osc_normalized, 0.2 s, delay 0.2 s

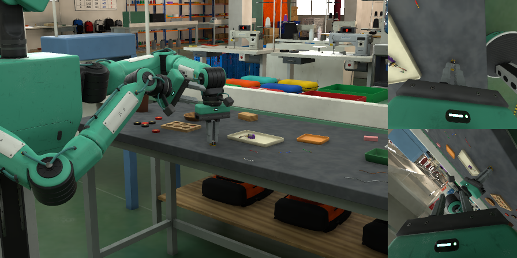R 419 386 200, 17 95 -26, -53 -14 -83, 36. L 365 521 21, 0 0 -100, -44 -90 0, 10. Camera 1403 -721 458, -65 72 -24, 74 67 -1

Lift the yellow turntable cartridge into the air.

[0.061, -0.066, 0.007, -0.052, -0.296, 0.079, 0.34, 0.023, -0.011, 0.165, -0.119, 0.039, 0.208, 1.00]
